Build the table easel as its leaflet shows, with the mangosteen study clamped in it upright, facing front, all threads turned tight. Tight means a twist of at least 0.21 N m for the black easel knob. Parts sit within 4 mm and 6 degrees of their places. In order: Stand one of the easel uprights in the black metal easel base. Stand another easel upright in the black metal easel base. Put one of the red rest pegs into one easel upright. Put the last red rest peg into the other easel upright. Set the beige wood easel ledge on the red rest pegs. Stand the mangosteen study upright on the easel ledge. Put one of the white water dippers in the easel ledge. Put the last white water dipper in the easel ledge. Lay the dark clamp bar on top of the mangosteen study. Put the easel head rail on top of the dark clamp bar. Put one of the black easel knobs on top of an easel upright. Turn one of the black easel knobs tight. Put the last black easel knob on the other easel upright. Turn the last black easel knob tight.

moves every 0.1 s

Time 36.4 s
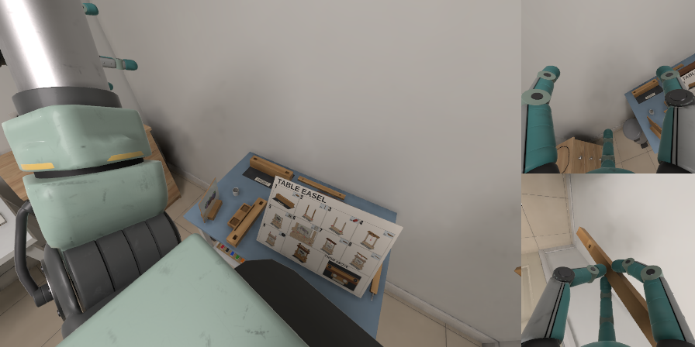C546 R654588283548577542566437540014t500488643i516505645m485504645e633532189 L420530364556530577580504441142t500582647i571459647m429459647e448478320 E542546

B499504513
B499503511
B499503508
B499502506
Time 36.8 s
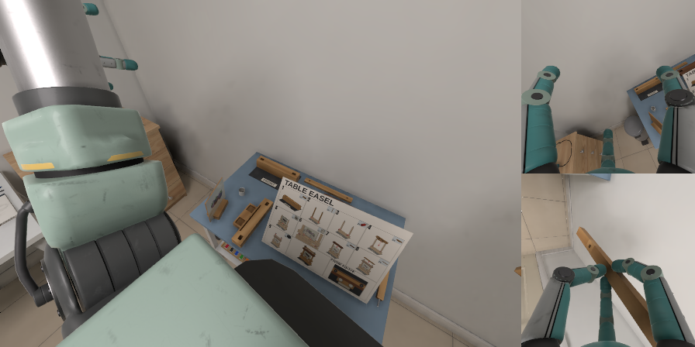C546 R654588283548577542566437540014t500488643i516505645m485504645e633532189 L420530364556530577580504441142t500582647i571459647m429459647e447478320 E542546

hold
B500501503
B500502506
B499503510
